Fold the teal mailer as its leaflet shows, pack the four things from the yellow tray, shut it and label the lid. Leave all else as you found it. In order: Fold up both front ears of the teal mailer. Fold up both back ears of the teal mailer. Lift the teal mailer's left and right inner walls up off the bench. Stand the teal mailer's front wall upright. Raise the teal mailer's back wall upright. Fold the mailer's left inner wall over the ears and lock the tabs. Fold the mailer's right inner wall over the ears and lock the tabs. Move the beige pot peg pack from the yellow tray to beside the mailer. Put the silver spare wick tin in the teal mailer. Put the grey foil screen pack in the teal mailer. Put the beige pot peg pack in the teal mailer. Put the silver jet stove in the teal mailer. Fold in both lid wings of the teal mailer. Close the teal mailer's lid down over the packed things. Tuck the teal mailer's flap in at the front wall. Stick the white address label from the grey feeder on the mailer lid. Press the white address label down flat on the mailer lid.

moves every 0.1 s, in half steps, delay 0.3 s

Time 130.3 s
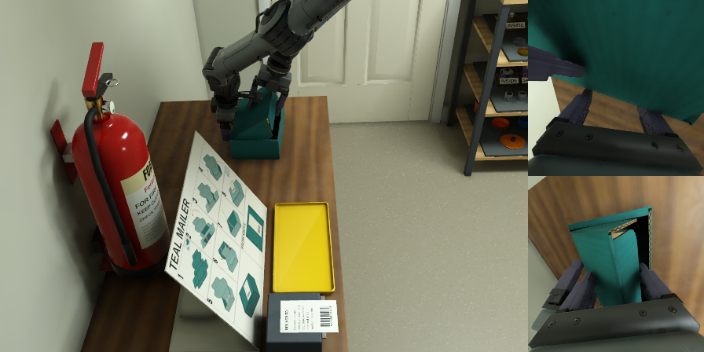C541 R479731603464593494593536491077e564652661 L453742598494593535487534407080e499631531

R509508499498500482500
R515514499497500467515
R523518500496500463500
R524514498497500467500
R522516499498500470500
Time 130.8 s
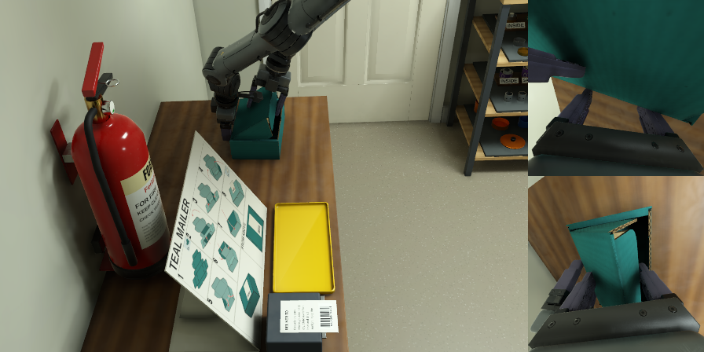C541 R479731603468594494594532491077e564652659 L453742598494593535487534407080e499631531

R511512498497500473500
R504510499497500478500
R504510499499498480500
R504508499499498485500
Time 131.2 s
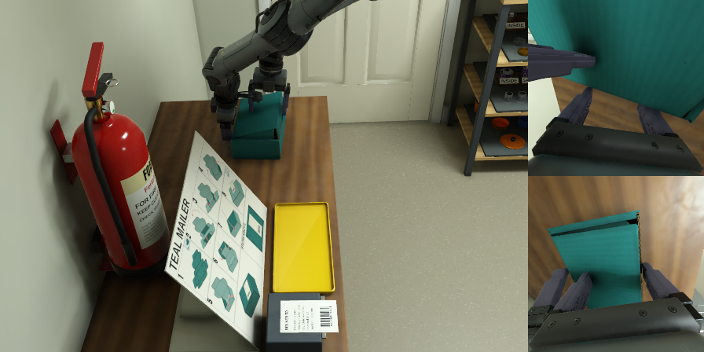C541 R483734603490599493599509491090e562655646 L453742598494593535487534407080e499631531

R503506499499500491500
hold
hold
hold
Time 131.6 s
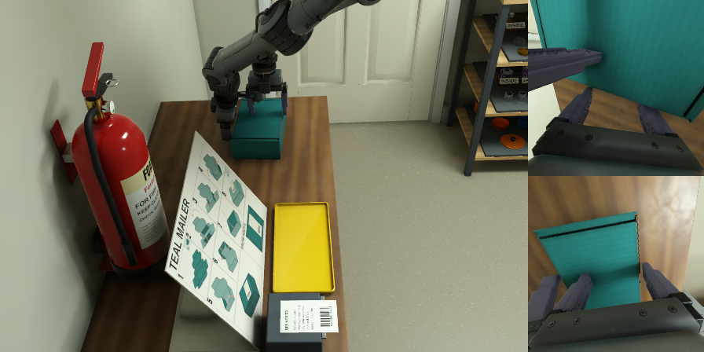C541 R483735603504600491600496492089e557654638 L453742598494593535487534407080e499631531

R505490498 L495464485497502501476
R505476498 L487428470497504503500
R496460499499500497500 L485418448493510508500
R489446513 L505432421484520515500
